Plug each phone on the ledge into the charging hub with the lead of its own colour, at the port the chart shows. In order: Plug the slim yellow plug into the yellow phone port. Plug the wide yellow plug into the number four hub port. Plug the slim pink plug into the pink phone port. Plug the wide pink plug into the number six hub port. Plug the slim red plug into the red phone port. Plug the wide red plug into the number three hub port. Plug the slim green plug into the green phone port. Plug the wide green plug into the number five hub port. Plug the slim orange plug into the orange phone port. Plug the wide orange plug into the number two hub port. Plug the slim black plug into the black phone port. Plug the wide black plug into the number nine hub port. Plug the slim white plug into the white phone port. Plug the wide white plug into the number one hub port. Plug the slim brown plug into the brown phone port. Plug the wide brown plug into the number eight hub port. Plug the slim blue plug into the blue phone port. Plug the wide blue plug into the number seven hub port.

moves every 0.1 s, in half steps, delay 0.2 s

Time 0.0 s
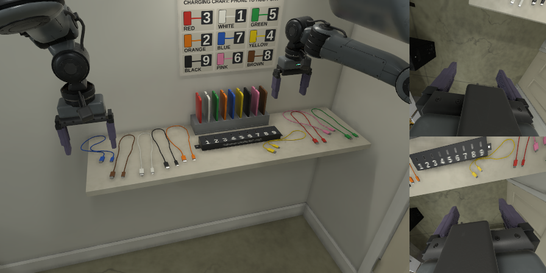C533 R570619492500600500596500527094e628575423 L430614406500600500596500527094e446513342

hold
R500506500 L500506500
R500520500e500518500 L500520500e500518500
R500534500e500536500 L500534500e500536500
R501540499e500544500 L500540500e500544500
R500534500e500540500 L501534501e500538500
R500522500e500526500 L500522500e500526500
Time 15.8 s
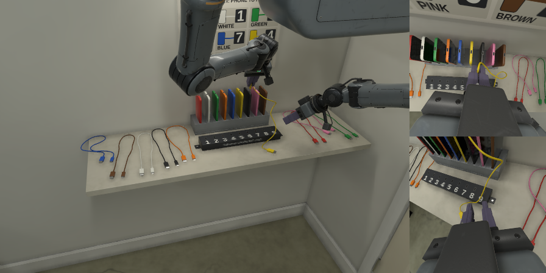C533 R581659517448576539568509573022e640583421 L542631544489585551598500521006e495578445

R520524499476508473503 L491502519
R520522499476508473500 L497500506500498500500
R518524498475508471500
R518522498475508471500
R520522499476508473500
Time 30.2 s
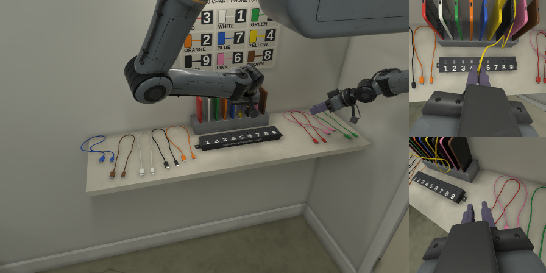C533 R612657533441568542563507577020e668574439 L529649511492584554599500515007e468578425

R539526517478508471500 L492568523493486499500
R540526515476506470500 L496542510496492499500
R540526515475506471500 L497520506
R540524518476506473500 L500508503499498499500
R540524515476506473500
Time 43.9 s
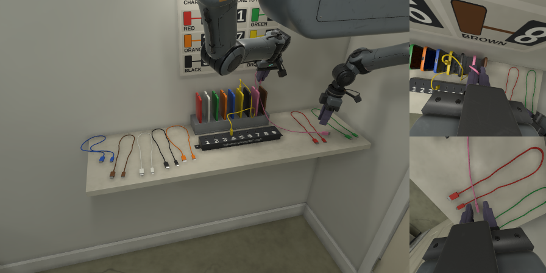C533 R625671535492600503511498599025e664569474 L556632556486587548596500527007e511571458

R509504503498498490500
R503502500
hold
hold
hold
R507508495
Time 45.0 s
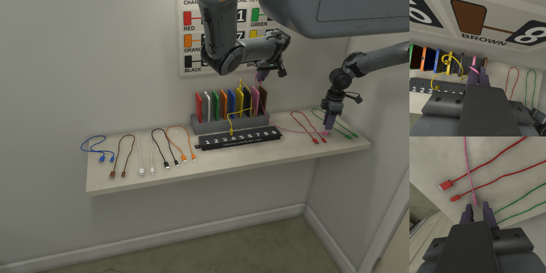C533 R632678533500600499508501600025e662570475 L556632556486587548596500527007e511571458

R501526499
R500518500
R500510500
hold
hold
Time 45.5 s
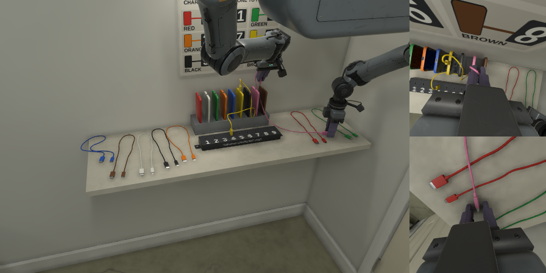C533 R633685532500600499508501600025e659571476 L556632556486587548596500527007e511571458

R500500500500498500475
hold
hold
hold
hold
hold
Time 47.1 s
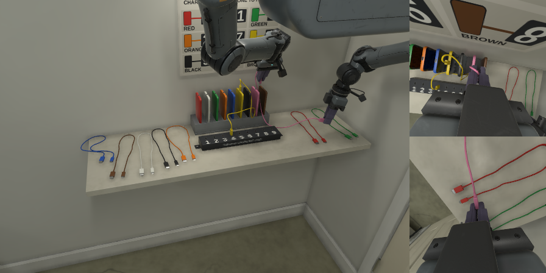C533 R623667531477597500506501600007e669567470 L556632556486587548596500527007e511571458

R443470494500498538500
R443468494501498537500
R445468492501498537500
R446468494501498537500
R446466494501498537500
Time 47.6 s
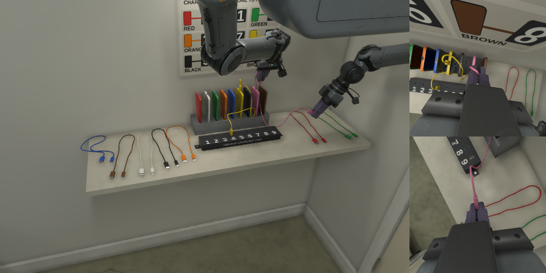C533 R605658529442582500503502600007e669569466 L556632556486587548596500527007e511571458

R446466494500498538500e480516492
R447466492500498538500
R446466491501498537500
R449464493503498535500
R449464493501498537500
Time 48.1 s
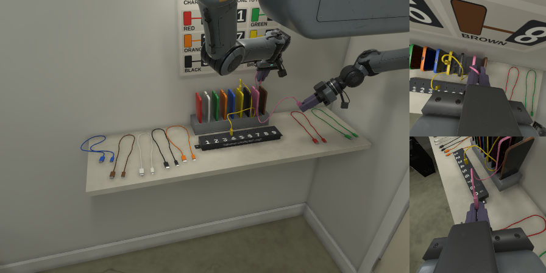C533 R592649527419559500501502600007e665572465 L556632556486587548596500527007e511571458

R452466496500498535500
R462474494500498527500
R476484497501498517500
R489492498
R497496500500500503500
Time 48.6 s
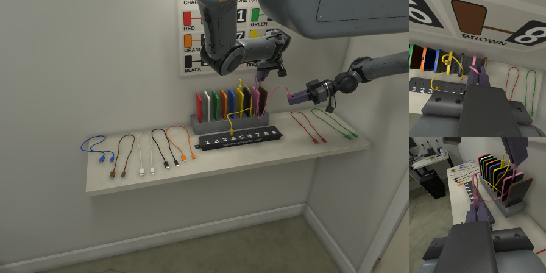C533 R579640525405532498499501600007e659575467 L556632556486587548596500527007e511571458

hold
hold
hold
L491504486
L483508468501498499500
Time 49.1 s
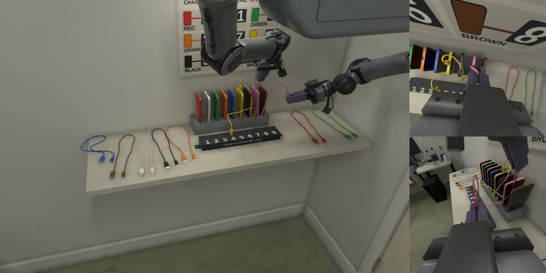C533 R579640525405531499499501600007e658575467 L556632556486587548596500527007e511571458

L478512447
L479510443
L482504481
L488496527
L499490543
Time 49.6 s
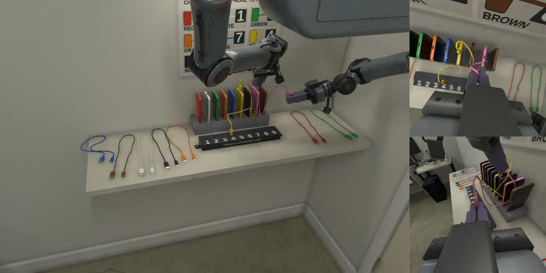C533 R579640525405531498499501600007e658575467 L551634546487586548596500528007e502577450

L507494531
L511498521
L511498518
L508498512
hold
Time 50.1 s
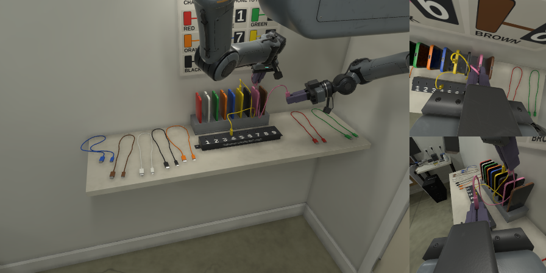C533 R579640525405531499499501600007e658575467 L553633555487586548596500528007e507573455

hold
hold
hold
hold
L506500484
L513502468
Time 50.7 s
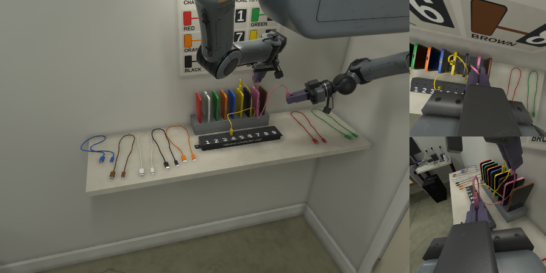C533 R579640525405531499499501600007e658575467 L553633555487586548596499528007e508573456

L519504453499502501500
L519506444
L512508440
L504508443
L489504462e468508481
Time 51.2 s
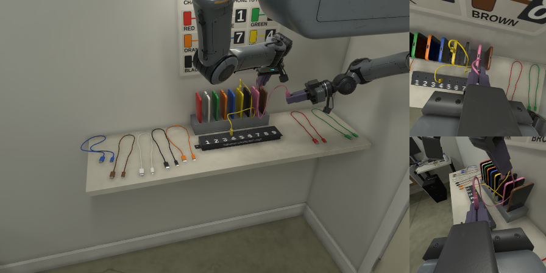C533 R579640525405531498499501600007e658575467 L557633544487587548596500527007e504577450

L475502485e471504487
L471498511e487502496
L478496529e503498506
L486494542e512492517
L490490548
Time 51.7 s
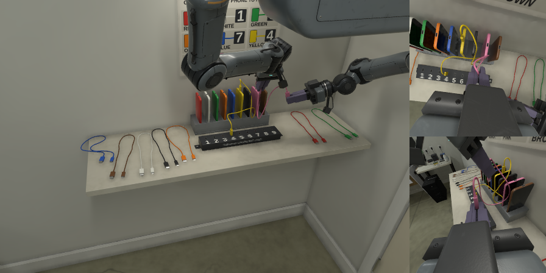C533 R579640525405531498499501600007e658575467 L552634539486587548596500527007e499578447

L497492544
L501496537
L505498530
L507500525
L508500521
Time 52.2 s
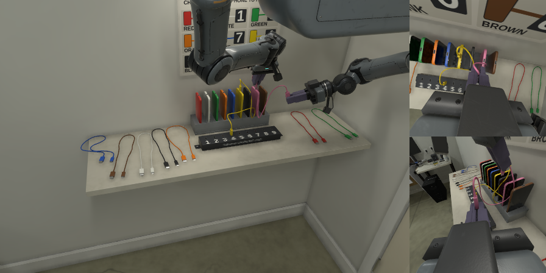C533 R579640525405531499499501600007e658575467 L551633550486587548596500527007e504575453

L506500520
hold
hold
L500500500
hold
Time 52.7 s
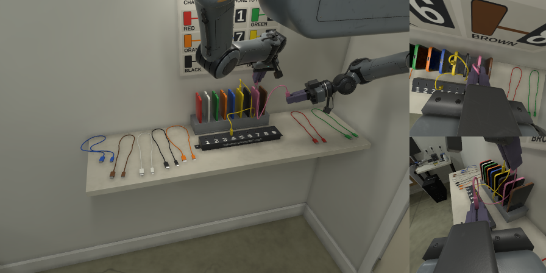C533 R579640525405531499499501600007e658575467 L552632555486587548596500527007e507573456

hold
hold
L503508500
L504518501
L505522507
L503522511
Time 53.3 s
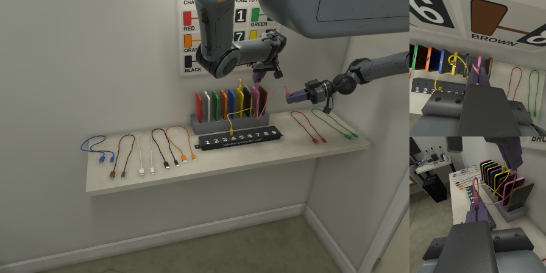C533 R579640525405531499499501600007e658575467 L553634555486587548596500527007e508572456

L499514513
L498504511
L497502509
L499504504
L499504501
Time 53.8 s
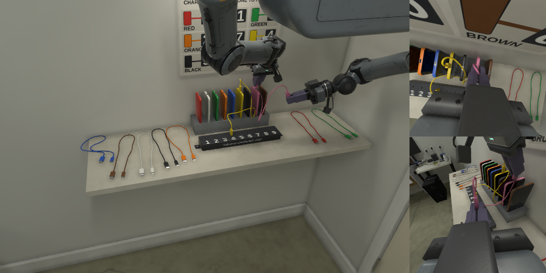C533 R579640525405531499499501600007e658575467 L553638558486587548596500527007e511571458

L499502501500498500500
L497502503
hold
L497504503
hold
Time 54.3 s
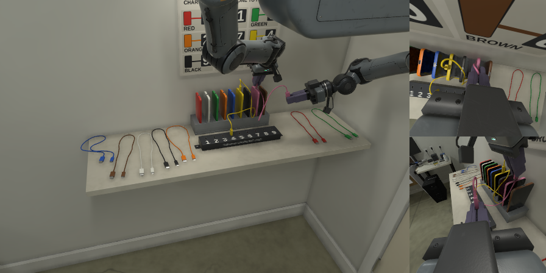C533 R579640525405531499499501600007e658575467 L553638558486587548596500527007e512570458

L497508500
L497510500
L497514497
L497516497500500500500
L496514496
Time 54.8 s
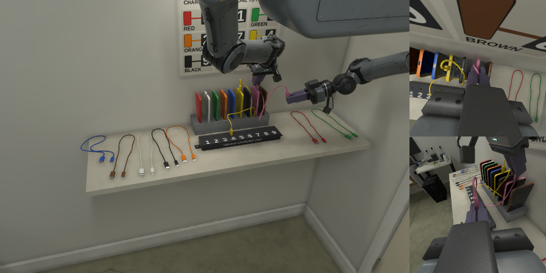C533 R579640525405531499499501600007e658575467 L553638559486587548596500527007e512570459

hold
hold
hold
L497514497
L497516497
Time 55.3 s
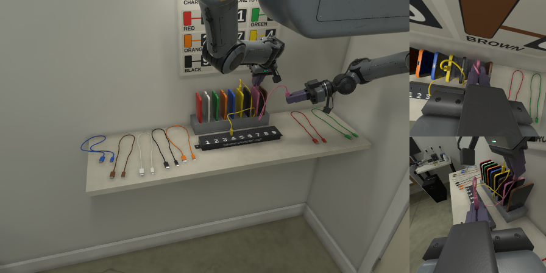C533 R579640525405531499499501600007e658575467 L553639559487586549596500527007e512570458

L497518494
L497520494
hold
hold
L497512492
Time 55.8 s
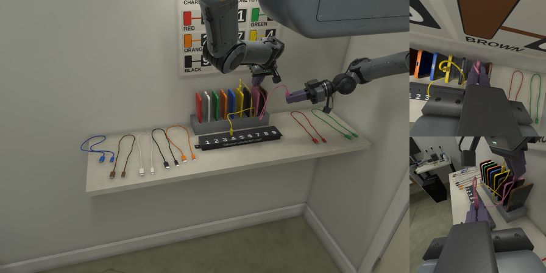C533 R579640526405531499499500600007e658575467 L552639559487586549596499527007e512570459

L500506492
hold
hold
hold
R510490507500506500500 L500494497500500500500
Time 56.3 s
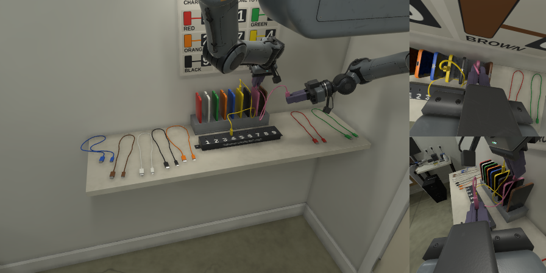C533 R579640525405531499499501600007e658575467 L553639559486586549596500527007e512570459

R523474516501514501500 L503478497504500501500
R539454528501524501500 L507462495513500504500
R552438541501532501500 L507454493521500506500
R557432545500536503500 L510450490526500508500
R553428546502536504500 L510450490526500508500
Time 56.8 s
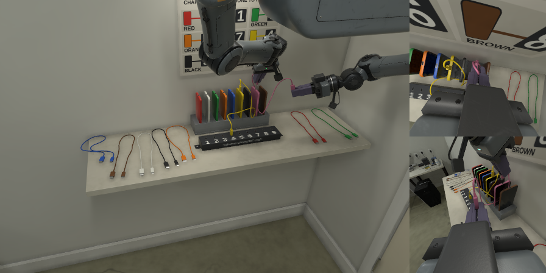C533 R587630531406531515515500599007e665575456 L553632558484581556596500527007e507572457

R544424549503538503500e499506434 L508460494521500506500
R537422551503538503500e487510441 L505474494514500505500
R530420553502538504500e483512451 L503486497
R527418553501536501500e479512461 L500496500
R526418551501536501500 L500498500501500501500
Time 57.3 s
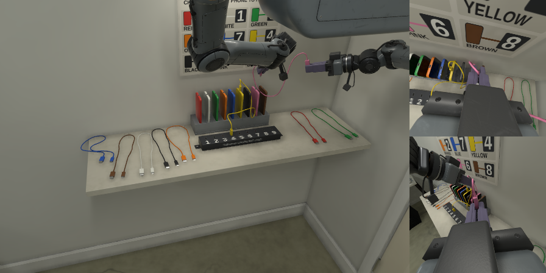C533 R599609545416528547549500587007e665576439 L555622556481570569596500527007e501570459

R526418551503538503500
R527418550503538503500
R526422546501534501500 L499502501
R520440537500526503500 L499510501
R514460524501518501500 L500518500
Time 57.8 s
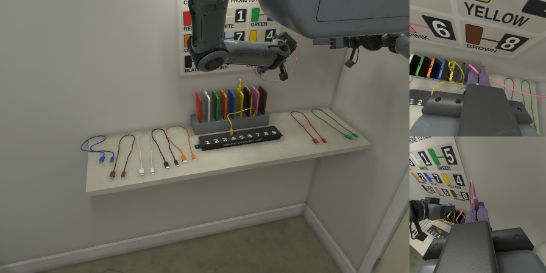C533 R607585560439526574577500564007e658579434 L555623556480570569596500527007e501570460

R506480511501510501500 L499524499e503502500
L500526500e503502500
L497528503e507502495
L500528500
L499524499
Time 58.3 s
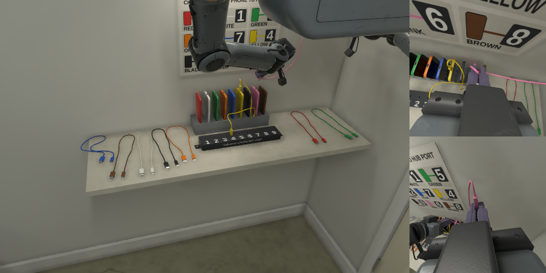C533 R608581562443525578581500559007e656580435 L555630556480570569596500527007e502570459

L499520499
L500512500
L500504500
hold
hold
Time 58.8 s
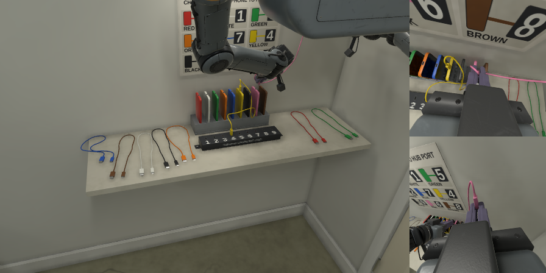C533 R608582562443525578581500559007e656580435 L555633556480570569596500527007e504571458

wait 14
L499506501
L496514504
L493522507
L492524509
L493516507501500499500
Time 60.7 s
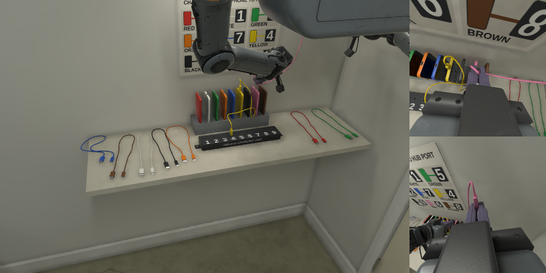C533 R608582562443525578581500559007e656580435 L554636557480570569596500527007e505571458

L495508509
L496506507
hold
L497506500
L496506502
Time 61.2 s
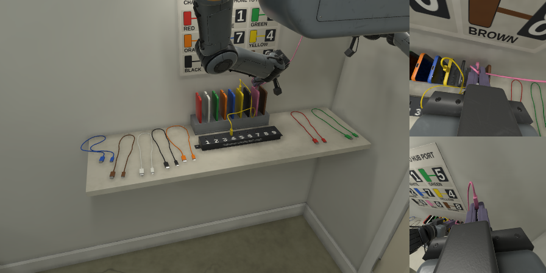C533 R608582562443525578581500559007e656580435 L553638559481569570596499527007e506571458

L497506503
L497506503
L496506502
L494508503
L496510502
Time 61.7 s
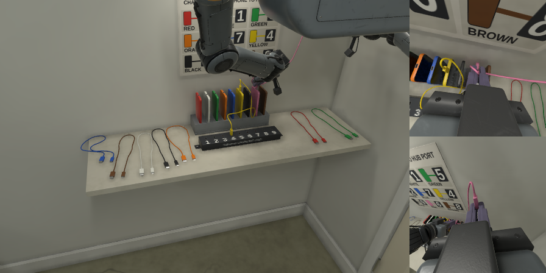C533 R608582562443525578581500559007e656580435 L553638559481569570596499527007e507571458

L496512499
L496514499
L494516497
hold
hold
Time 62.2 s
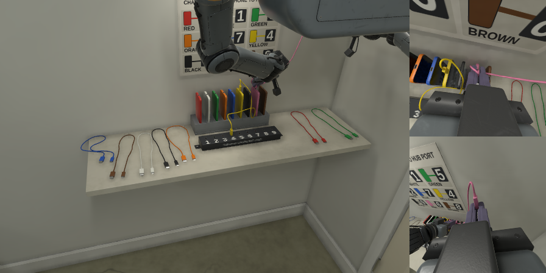C533 R608581562443525578581500559007e656580435 L552639560481569570596499527007e507571458

hold
hold
hold
L500510494499500501500
L500508494503500503500
L500506494507500504500
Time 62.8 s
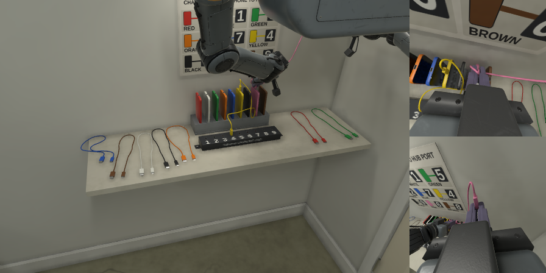C533 R608581562443525578581500559007e656580435 L552639560481569570596499527007e507571458

L500506494512500505500
L501506493514500505500
L501506493514500505500
L498506493510500504500
L498506493506500503500
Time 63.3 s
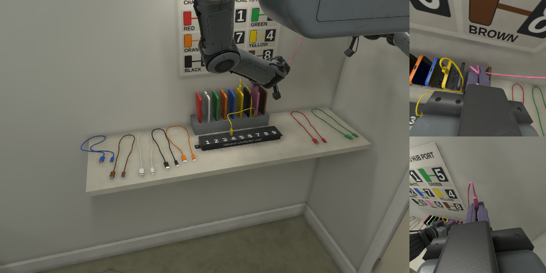C533 R608581562443525578581500559007e656580435 L553639559478558578596500527007e509571458

hold
hold
hold
R493510496499494499500
R483522495499488499500
